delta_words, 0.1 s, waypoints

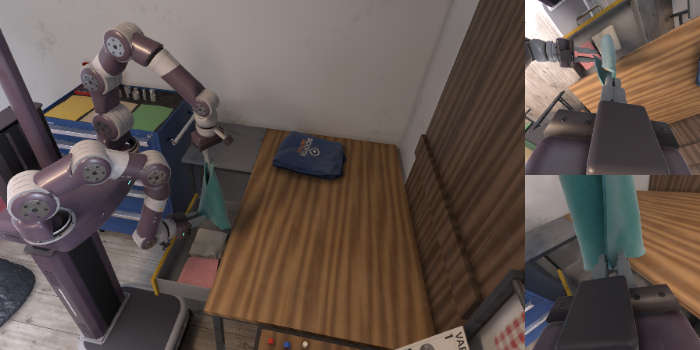R -203 927 870, 71 24 67, 69 1 -73, 20. L -158 683 909, -4 99 12, 76 -5 65, 3. Base. Camera 1865, 2 64 77, 100 -3 0

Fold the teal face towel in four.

R right 2 down 1 away 2 tipaway 0 close 4 L right 0 tipaway 0 close 1 B500499500
